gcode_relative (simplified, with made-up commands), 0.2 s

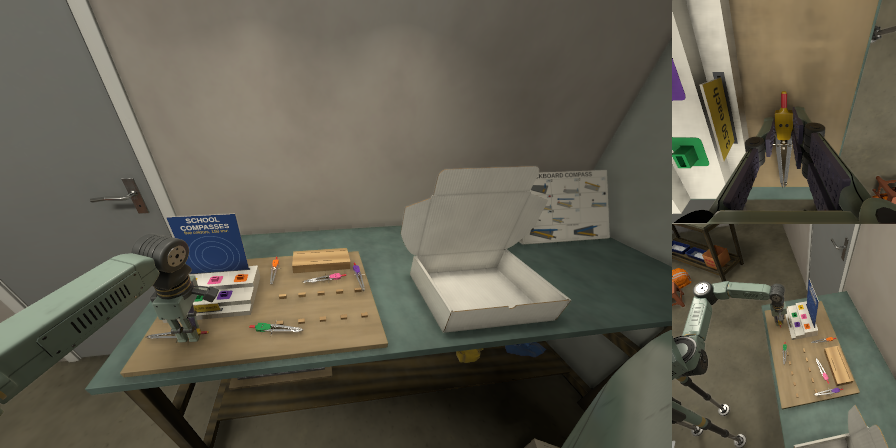R 728 84 40, 3 8 -100, -91 42 0, 19. Base. Camera 233 -47 562, 73 -45 -51, -52 -85 0

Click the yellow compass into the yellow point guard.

G91 G1 X0.0 Y0.0 Z5.9 A0.0 B0.0 C0.0 S0.0
